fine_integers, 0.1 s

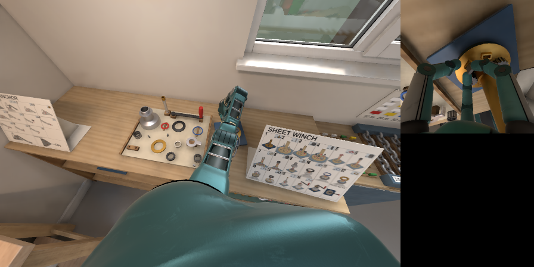R 534 -348 54, -17 -4 -98, -95 -25 18, 18, tips 0 -21 152, 14 8 152, -13 7 152. Base. Camera 97 -24 704, 53 -19 -83, -33 -94 0
53371,-34819,5408,23745,-18377,-1726,1805,0,-2124,15218,1412,815,15176,-1250,722,15161,0,0,0

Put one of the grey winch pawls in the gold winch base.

53125,-34636,5195,23747,-18371,-1724,285,0,-2088,15220,893,504,14947,-828,409,14942,2,0,0
